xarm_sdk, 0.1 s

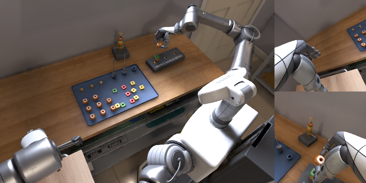R 580 -286 176, 2 34 -94, 100 -6 0, 15, tips 16 29 122, 18 72 123, 7 48 72, -11 45 64. L 359 504 324, 0 0 -100, -100 0 0, 104, tips 9 10 133, 25 -112 135, 6 -113 135, -11 -113 131. Camera 33 485 967, 39 -45 -80, -69 -72 6
right.set_servo_cartesian([580.0, -285.6, 175.6, -179.8, -20.2, 86.2])
right.set_gripper_position(124)
right.move_thumb(16.1, 28.7, 121.9)
right.move_index(17.6, 72.1, 123.4)
right.move_middle(6.9, 47.9, 72.0)
right.move_ring(-10.7, 44.8, 64.0)
left.set_servo_cartesian([359.3, 504.2, 324.0, 179.9, 0.0, -90.0])
left.set_gripper_position(850)
left.move_thumb(8.8, 10.0, 133.1)
left.move_index(24.9, -112.5, 134.8)
left.move_middle(6.5, -112.6, 135.3)
left.move_ring(-11.3, -113.3, 131.3)

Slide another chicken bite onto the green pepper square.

right.set_servo_cartesian([579.9, -284.3, 153.9, -179.8, -20.2, 86.2])
right.set_gripper_position(0)
right.move_thumb(16.0, 32.4, 121.1)
right.move_index(18.0, 69.0, 122.0)
right.move_middle(7.0, 47.9, 71.9)
right.move_ring(-10.7, 44.5, 64.1)
left.set_servo_cartesian([359.2, 504.2, 324.1, 180.0, 0.0, -90.0])
